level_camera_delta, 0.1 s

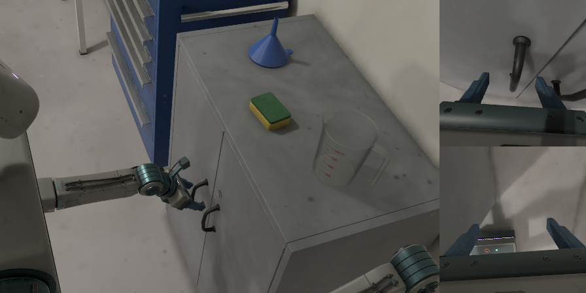R 436 1017 472, 0 100 0, 36 0 -93, 110. L 73 1298 961, 63 71 31, 45 0 -90, 76. Camera 1853, 8 74 67, 99 -11 0

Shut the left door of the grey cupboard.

R500500500500500500500 L478475489500500500506
